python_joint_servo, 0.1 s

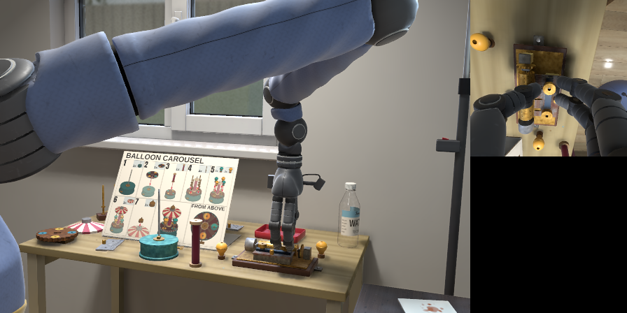R joints 119 47 -130 103 -68 15 -45, 767 -375 75, 1 1 -100, -99 -12 -1, 22, tips 0 -23 177, 15 21 178, -15 21 178. Torso joints 454. Camera -418 -803 446, 89 43 -14, 43 -90 2
arm.servo_j([2.085, 0.815, -2.265, 1.792, -1.189, 0.267, -0.783])
arm.gripper.move(0.022)
arm.move_thumb(0.000, -0.023, 0.177)
arm.move_index(0.015, 0.021, 0.178)
arm.move_middle(-0.015, 0.021, 0.178)
torso.move(0.454)

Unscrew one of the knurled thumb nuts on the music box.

arm.servo_j([2.064, 0.828, -2.230, 1.786, -1.214, 0.257, -0.384])
arm.gripper.move(0.021)
